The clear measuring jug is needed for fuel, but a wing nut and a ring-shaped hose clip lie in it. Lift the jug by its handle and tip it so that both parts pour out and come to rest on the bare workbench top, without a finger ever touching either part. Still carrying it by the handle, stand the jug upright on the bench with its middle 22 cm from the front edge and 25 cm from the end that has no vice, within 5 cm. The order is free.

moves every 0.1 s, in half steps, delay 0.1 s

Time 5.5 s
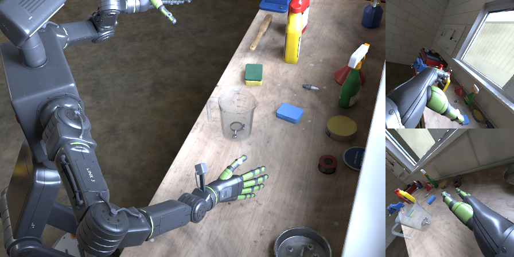C545 R508777485492533594599512504049t569587587i534646593m506657597r477648593l451624582e445717393 L482705588586536464455521413096t515512623i521394624m504394625r487393622l472396602e402748630

R430506579518476497500
R427498578518476497500
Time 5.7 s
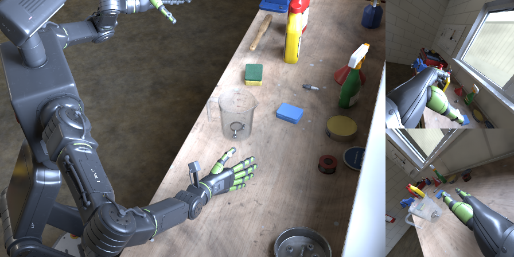C545 R501778494484527595599510514049t569587587i534646593m506657597r477648593l451624582e448720395 L482705588586536464455521413096t515512623i521394624m504394625r487393622l472396602e402748630

R424494575519474499500
R423488571521474498500e530526521
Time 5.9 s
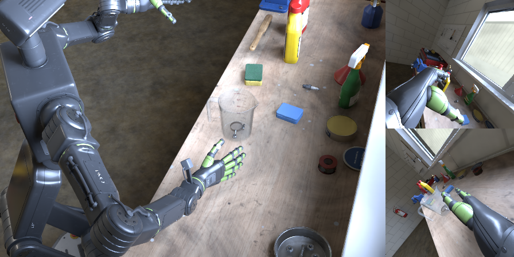C545 R492777502475520595597509524049t569587587i534646593m506657597r477648593l451624582e451724397 L482705588586536464455521413096t515512623i521394624m504394625r487393622l472396602e402748630

R421486568521476498500
R424482564519478499500
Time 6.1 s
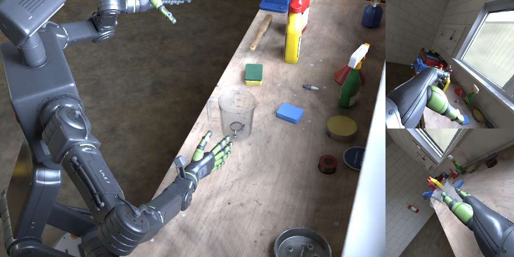C545 R483775509466512593594505533049t569587587i535646593m506657597r477648593l451624582e454726400 L482705588586536464455521413096t515512623i521394624m504394625r487393622l472396602e402748630

R427486561519478499500
R445490552517484500500
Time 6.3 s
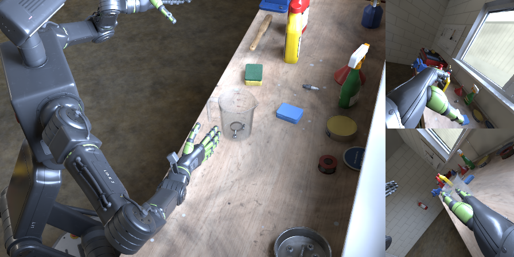C545 R475773516459506591591502541049t569587587i534646593m506657597r477648593l451624582e457730402 L482705588586536464455521413096t515512623i521394624m504394625r487393622l472396602e402748630

R460498541511488500500
R479504528506492500500
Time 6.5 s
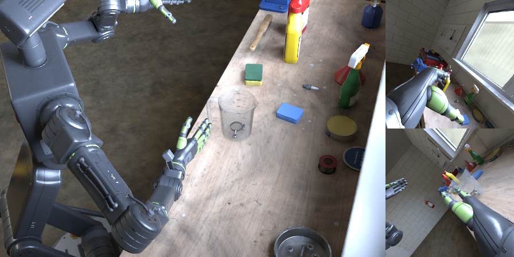C545 R471773520456502590590501544049t569587587i534646593m506657597r477648593l451624582e458733404 L482705588586536464455521413096t515512623i521394624m504394625r487393622l472396602e402748630

R492508518
R497504510
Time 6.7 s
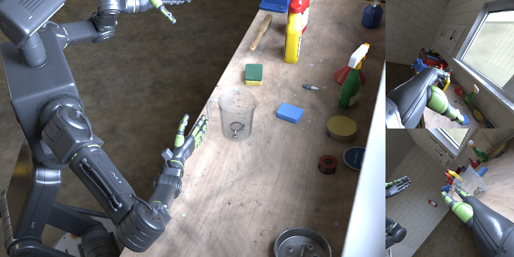C545 R469774523453500588588500547049t569587587i534646593m506657597r477648593l451624582e460736407 L482705588586536464455521413096t515512623i521394624m504394625r487393622l472396602e402748630

hold
hold
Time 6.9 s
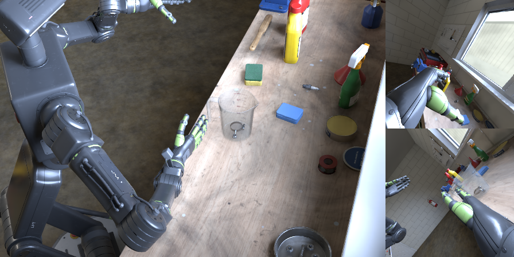C545 R469774523453500588588500547049t569587587i534646593m506657597r477648593l451624582e460736407 L482705588586536464455521413096t515512623i521394624m504394625r487393622l472396602e402748630

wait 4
R497496499
hold
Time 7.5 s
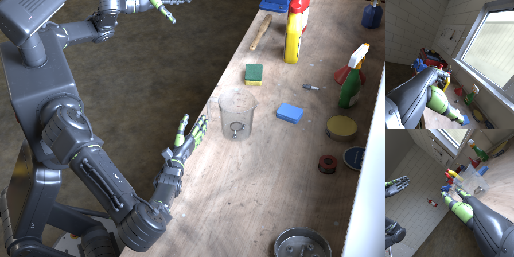C545 R470774523453500588588500547049t569587587i534646593m506657597r477648593l451624582e460736407 L482705588586536464455521413096t515512623i521394624m504394625r487393622l472396602e402748630

hold
hold
R500506511
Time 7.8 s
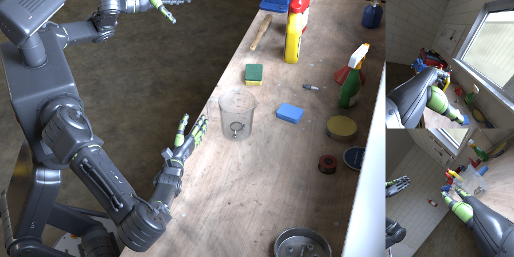C545 R469774523453500588588500547049t569587587i534646593m506657597r477648593l451624582e460736407 L482705588586536464455521413096t515512623i521394624m504394625r487393622l472396602e402748630

R504512522
R509518535
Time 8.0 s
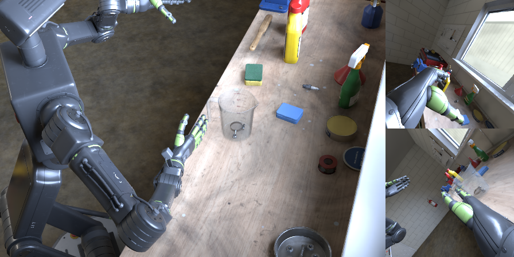C545 R470775525453500588588500547049t569587587i534646593m506657597r477648593l451624582e461738409 L482705588586536464455521413096t515512623i521394624m504394625r487393622l472396602e402748630

R516522545502498499500
R518518551
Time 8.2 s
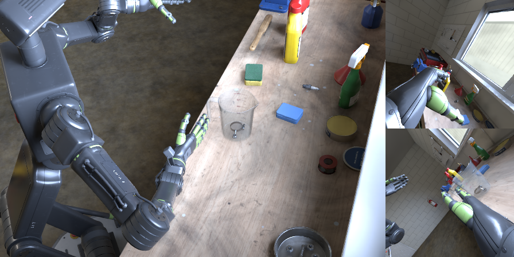C545 R471777529453500588588500547049t569587587i534646593m506657597r477648593l451624582e464742413 L482705588586536464455521413096t515512623i521394624m504394625r487393622l472396602e402748630

R519510548500500500500
R520502546
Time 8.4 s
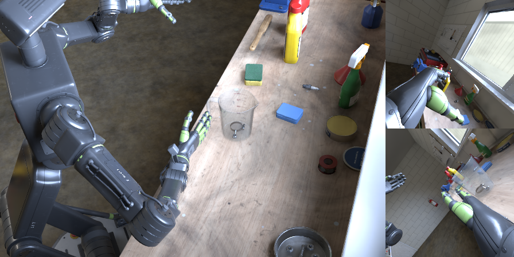C545 R474779535452499588588500548049t569587587i534646593m506657597r477648593l451624582e466745417 L482705588586536464455521413096t515512623i521394624m504394625r487393622l472396602e402748630

R519496544
R519492542e520510535
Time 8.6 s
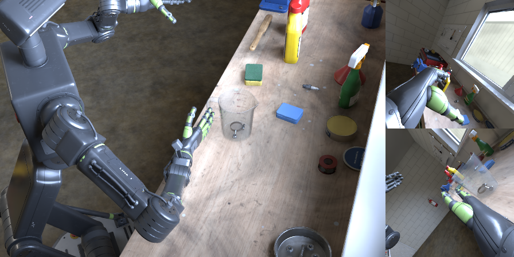C545 R476779540452500588588500548049t569587587i534646593m506657597r477648593l451624582e468747421 L482705588586536464455521413096t515512623i521394624m504394625r487393622l472396602e402748630

R521492541
R521490541
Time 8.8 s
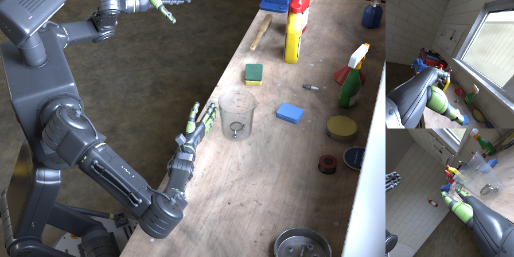C545 R478779544452500588588500548049t569587587i534646593m506657597r477648593l451624582e471748425 L482705588586536464455521413096t515512623i521394624m504394625r487393622l472396602e402748630

R519488542
R518486540
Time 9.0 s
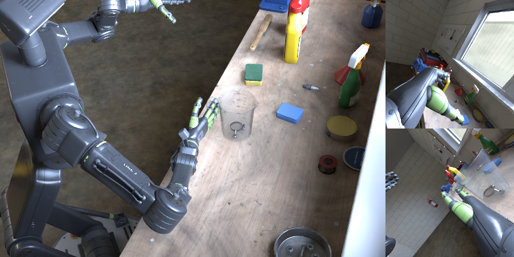C545 R481778549452500588588500548049t569587587i534646593m506657597r477648593l451624582e472749429 L482705588586536464455521413096t515512623i521394624m504394625r487393622l472396602e402748630

R517488536
R513490527
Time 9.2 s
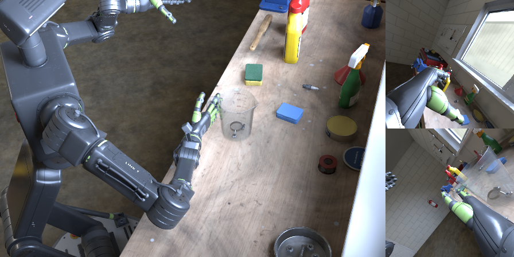C545 R483777554452500588588500548049t569587587i534646593m506657597r477648593l451624582e474750432 L482705588586536464455521413096t515512623i521394624m504394625r487393622l472396602e402748630

R507492517
R503496507
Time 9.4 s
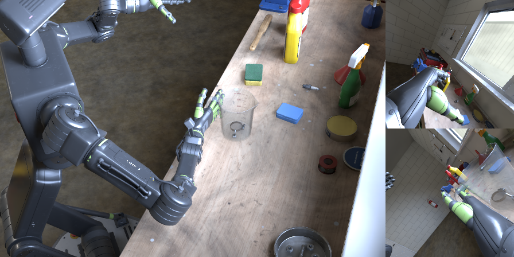C545 R484776556452500588588500548049t569587587i534646593m506657597r477648593l451624582e474750434 L482705588586536464455520413096t515512623i521394624m504394625r487393622l472396602e402748630

hold
hold
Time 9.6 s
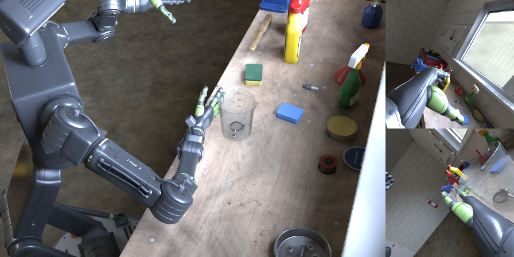C545 R485776557452500588588500548049t569587587i534646593m506657597r477648593l451624582e474750434 L482705588586536464455521413096t515512623i521394624m504394625r487393622l472396602e402748630

hold
Rt500501500m500500501
Rt498505496i498500501
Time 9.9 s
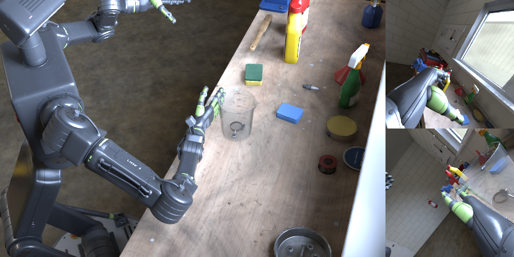C545 R485776557452500588588500548049t569587587i534646593m506657597r477648593l451624582e474750434 L482705588586536464455521413096t515512623i521394624m504394625r487393622l472396602e402748630

Rt496508493i495498503m499498503r502499501l502500501
Rt490513490i493498503r504498503l505500502
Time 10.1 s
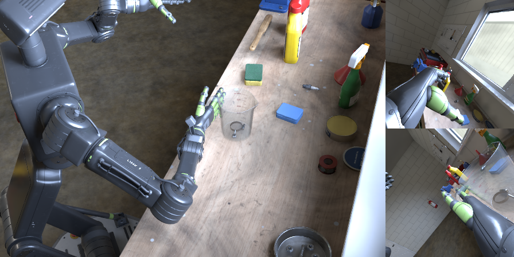C545 R485776557452500588588500548044t567592583i532645594m506657598r477647594l451624582e474750434 L482705588586536464455521413096t515512623i521394624m504394625r487393622l472396602e402748630

Rt492510492r505498503l507500502
Rt493507496i497499501m499498502r504498503l507499502
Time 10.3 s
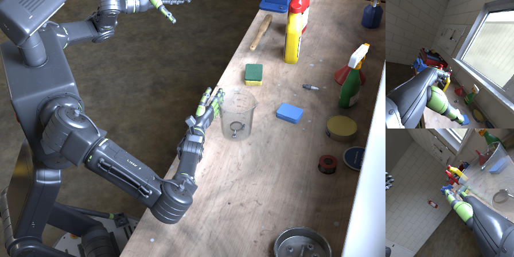C545 R485776557452500588588500548035t561599577i528644596m505655600r481646596l455624583e474750434 L482705588586536464455521413096t515512623i521394624m504394625r487393622l472396602e402748630

Rt494504498l504500501
Ri499497503m500498502l501500500
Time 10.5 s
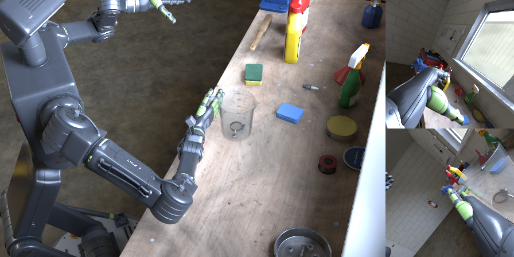C545 R485776557452500588588499548032t560601576i527644597m504654602r482645597l459623585e474750434 L482705588586536464455521413096t515512623i521394624m504394625r487393622l472396602e402748630

Rt500499501i498482513m500489509r500496504l500500501
Rt503497502i497459515m500466518r501479514l502491508
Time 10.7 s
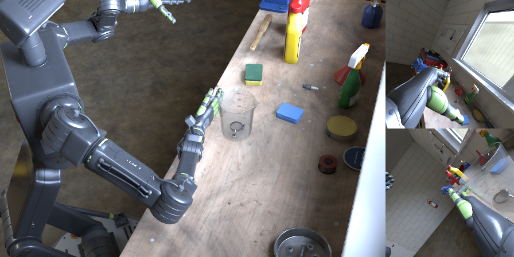C545 R485776557452500588588499548028t559602576i526638601m504651604r483644598l459624584e474751434 L482705588586536464455521413096t515512623i521394624m504394625r487393622l472396602e402748630

Rt505495503i497449507m500447511r503455515l505473514
R497498499501500502500t502498502i498459496m500451501r504447506l508455509
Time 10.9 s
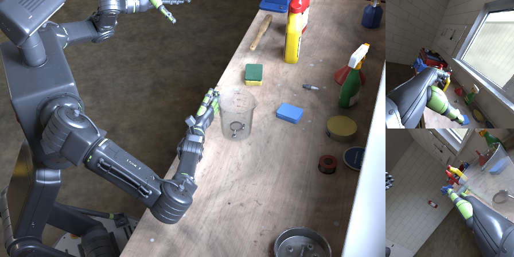C545 R485776557452501588588499548000t562599578i524604612m504619619r484622612l461614594e474750434 L482705588586536464455521413096t515512623i521394624m504394625r487393622l472396602e402748630

Rt501498501i499478494m500468495r503459495l507455497
Rt502499500m500486497r501478493l504474491
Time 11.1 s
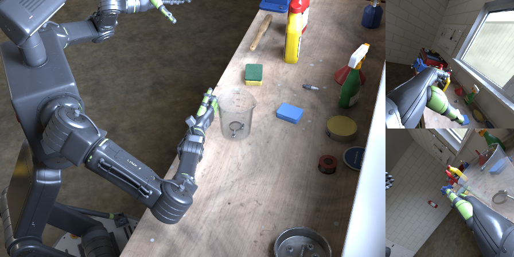C545 R485776557452500588588500548000t564597579i523584607m504593614r487588610l467580597e474750434 L482705588586536464455521413096t515512623i521394624m504394625r487393622l472396602e402748630

Rt501499500i500496498m500492497r500490496l502488493
Rt501498501l501494496
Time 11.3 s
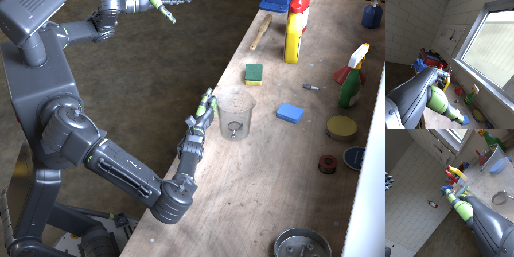C545 R485776557452500588588500548000t565597579i523582606m504587613r487580607l468570591e474751434 L482705588586536464455521413096t515512623i521394624m504394625r487393622l472396602e402748630

Rt500499501i500486492m500483490r501485492l500497499
Rl500500501
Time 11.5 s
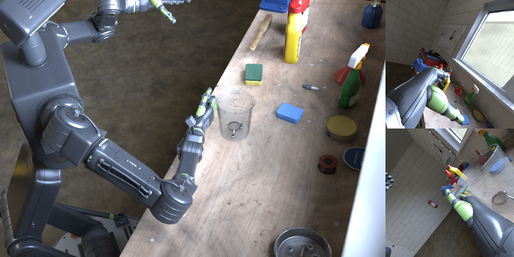C545 R485776557452500588588500548000t564596579i523578603m504581610r487575605l469567589e474751434 L482705588586536464455521413096t515512623i521394624m504394625r487393622l472396602e402748630

Ri499488492m500486492r501487492
Ri499490491m500488490r500490490
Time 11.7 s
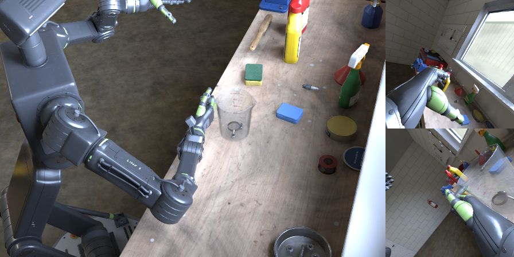C545 R485776557452500588588500548000t565596580i523568598m504570603r488565598l469568591e474750434 L482705588586536464455521413096t515512623i521394624m504394625r487393622l472396602e402748630

Ri500491491m500490490r500491490
Ri500492490m501491489r500492489
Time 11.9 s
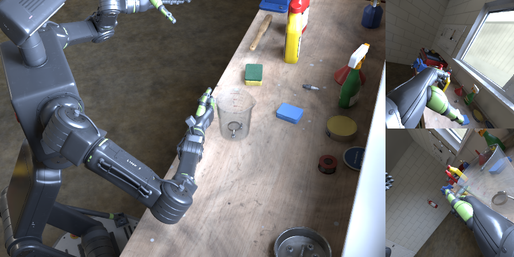C545 R485776557452500588588500548000t565596580i522561591m504563596r488559591l469568591e474751434 L482705588586536464455521413096t515512623i521394624m504394625r487393622l472396602e402748630

Ri500493490m501493489r500493489
Ri500494490m500493489r500497495
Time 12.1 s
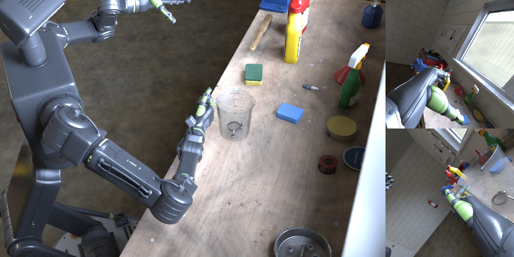C545 R485776557452500588588500548000t565596580i522557585m505558590r488554585l469568591e474750434 L482705588586536464455521413096t515512623i521394624m504394625r487393622l472396602e402748630

Ri500494489m500493488r500502503
Ri500496494m500494488r500503506
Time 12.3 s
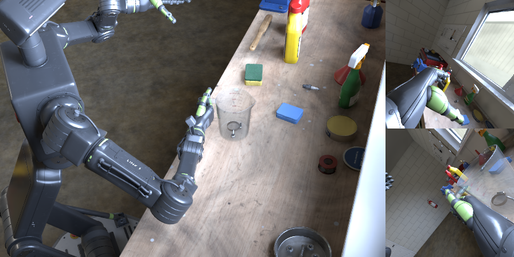C545 R485776557452500588588500548000t565596580i522553579m505554582r488553584l469568591e474750434 L482705588586536464455521413096t515512623i521394624m504394625r487393622l472396602e402748630

Ri500502503m500495487
Ri501500500m500501500r500499499l500495496
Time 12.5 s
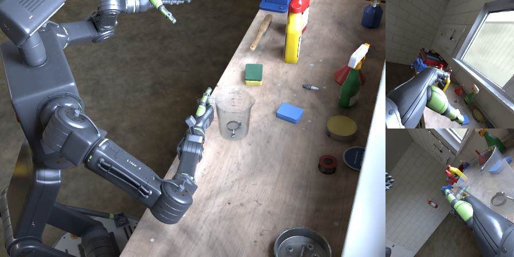C545 R485776557452500588588500548000t565596580i522552577m505550574r488556588l469568591e474750434 L482705588586536464455521413096t515512623i521394624m504394625r487393622l472396602e402748630

Ri500500499m500501500
Ri500499499m500500499
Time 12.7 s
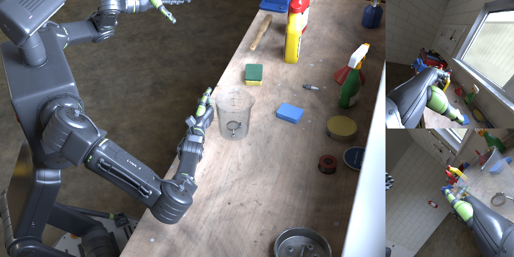C545 R485776557452500588588500548000t565595580i523553577m505551575r488555586l469564588e474750434 L482705588586536464455521413096t515512623i521394624m504394625r487393622l472396602e402748630

Ri500499498m500500499r500498497l501497498
Rm500500499l501497498
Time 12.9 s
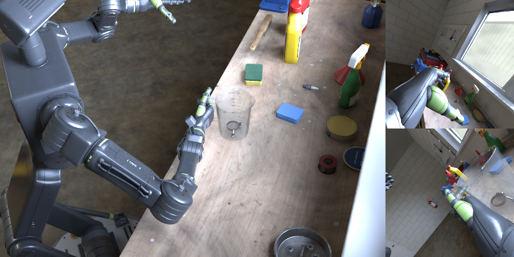C545 R485776557452500588588500548000t565595580i523552577m505551573r488554585l469563587e474750434 L482705588586536464455521413096t515512623i521394624m504394625r487393622l472396602e402748630

Ri500500499
Ri500500499r500499498l500497498
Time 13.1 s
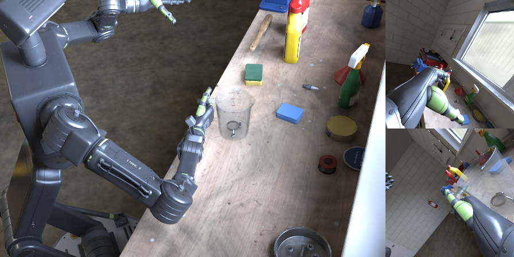C545 R485776557452500588588500548000t565595580i523552575m505551574r488553584l469561585e474750434 L482705588586536464455521413096t515512623i521394624m504394625r487393622l472396602e402748630

R498494501i500500499m500500499r500499498l500497498
R498480501r500499498l500497498
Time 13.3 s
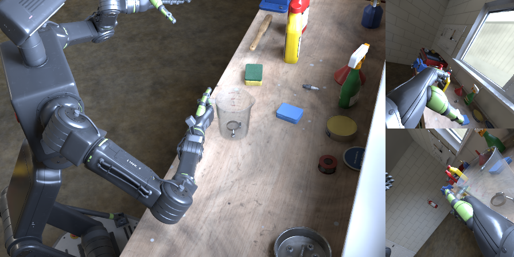C545 R485776557452500588588500548000t565595580i523552575m505551573r488552582l469559584e474750434 L482705588586536464455521413096t515512623i521394624m504394625r487393622l472396602e402748630

R497462499r500499498l500498498
R496442500t496502500l501498498
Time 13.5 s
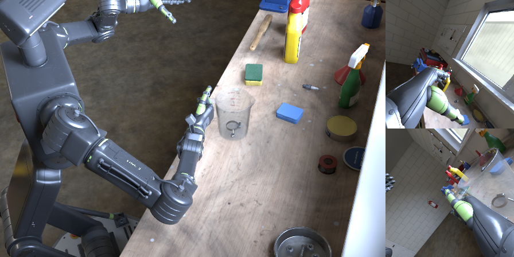C545 R485772557453500588588500547000t565596580i523552575m505551573r488552581l469557583e474750433 L482705588586536464455520413096t515512623i521394624m504394625r487393622l472396602e402748630

R496434500i500500499
R495448498t496502499m500500499r500499498l500498498
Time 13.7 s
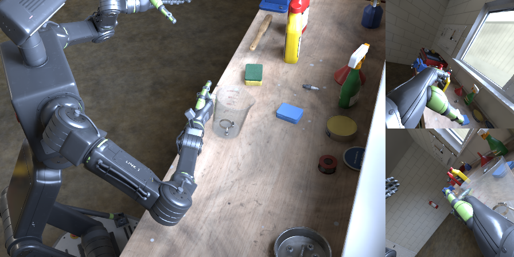C545 R485765557453500588588500547000t562597580i523552574m505551573r488551580l470556582e474749431 L482705588586536464455521413096t515512623i521394624m504394625r487393622l472396602e402748630

R497466499t497501499m500500499l500498498
R498482501t497501499i500500498m500500499r500499498l500498498
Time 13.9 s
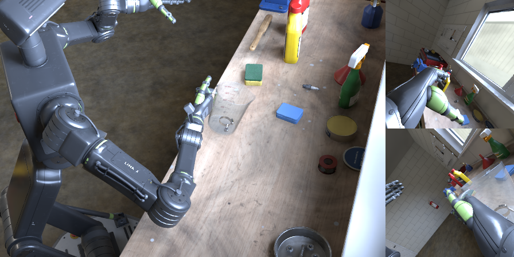C545 R485761557453500588588500547000t560598579i523552574m505550572r488551579l470555580e473749430 L482705588586536464455521413096t515512623i521394624m504394625r487393622l472396602e402748630

Rt496502499m500500499r500499498l500498498
Rt496502499r500499498l500498498
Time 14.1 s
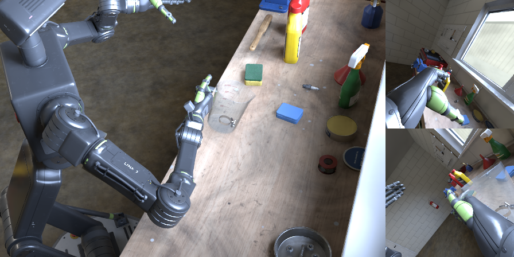C545 R485761557453500588588501547000t558598578i523552573m505550572r488550578l470554579e473749430 L482705588586536464455521413096t515512623i521394624m504394625r487393622l472396602e402748630

Rt496501499i500500498m500500497r500499498l500499499
R499494496i500500498r500499498l500499499
